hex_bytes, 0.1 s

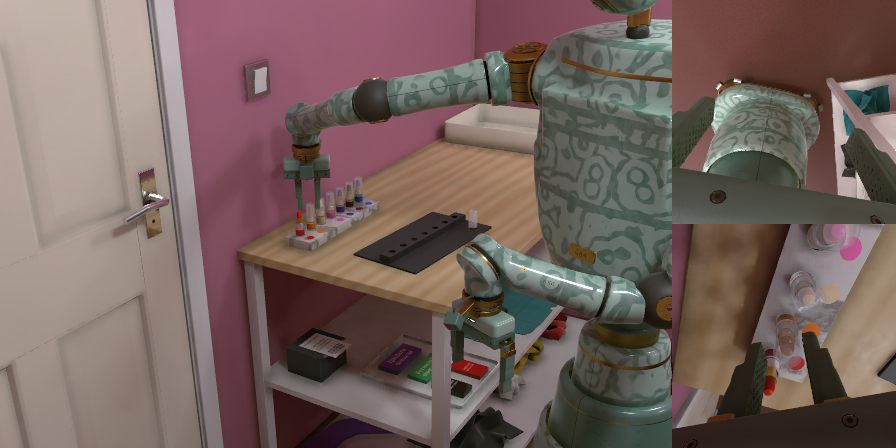R -95 710 1874, 0 100 -1, 100 0 -1, 31. L 222 784 1222, 0 100 0, -55 0 84, 110. Base. Camera 801, -2 38 93, 100 4 0

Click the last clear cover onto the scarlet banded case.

8058C278C800800800AC0800800800800800800000800800800
